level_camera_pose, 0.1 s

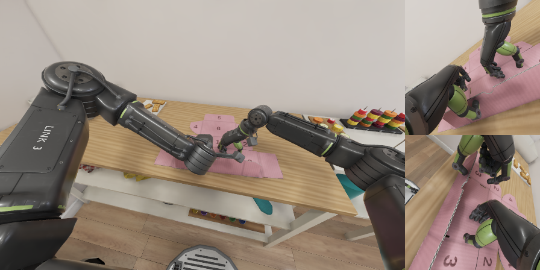R 128 474 383, 19 98 -5, -93 19 31, 41, tips 15 19 124, 21 73 125, 4 76 125, -12 76 122, -28 78 109. L 18 428 354, 1 97 26, -5 26 -97, 33, tips 15 -13 109, 15 -80 110, 6 -44 74, -10 -40 66, -21 -39 59. Base. Head 8 43. Camera 496, 0 68 73, 100 0 0
R532618346519598495407519531041t500500500i500500500m500500500r500500500l500500500 L504607339501597526495526403033t500500500i500500500m500500500r500500500l500500500 B500500500 E500500

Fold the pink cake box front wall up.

R533623345523597493408524530052i499520501m501504502 L505610345501597526494526404032t501498500
